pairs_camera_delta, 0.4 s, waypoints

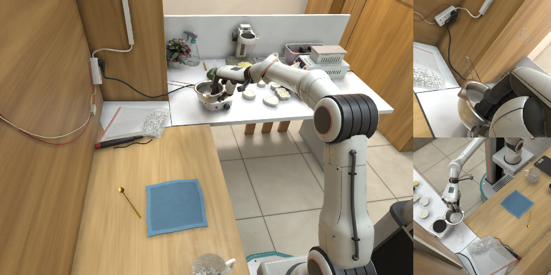R 52 -180 1130, -26 55 79, -66 -70 27, 0, tips 21 56 176, 34 75 178, 9 76 178, -14 61 79, -31 59 72. Camera 809, 5 -72 -69

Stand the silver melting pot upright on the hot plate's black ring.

position x=+22 y=-54 z=+69 rotation rx=+0.4 ry=+8.0 rz=+7.3 grip=+1 thumb thumb_x=+3 thumb_y=+28 thumb_z=-11 index index_x=-4 index_y=-13 index_z=-5 middle middle_x=-2 middle_y=-14 middle_z=-7 ring ring_x=+0 ring_y=+0 ring_z=+0 little little_x=+1 little_y=+0 little_z=+1
